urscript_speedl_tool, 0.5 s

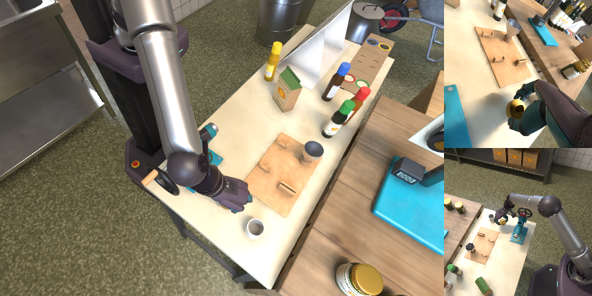R 40 600 210, -11 99 2, 99 11 -3, 40, tips 16 20 124, 24 74 125, 6 76 125, -10 43 56, -22 41 51. Base. Camera 649, 3 85 53, 100 -4 0

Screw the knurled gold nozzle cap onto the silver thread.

speedl(in_tool([0.109, 0.015, -0.041, 0.66, -0.38, -0.31]), a=5)
rq_move(188)
set_thumb([0.000, 0.000, 0.000])
set_index([0.000, 0.000, 0.000])
set_middle([0.000, 0.000, 0.000])
set_ring([0.000, 0.000, 0.000])
set_little([0.000, 0.000, 0.000])
set_base([0.000, 0.000, 0.000])
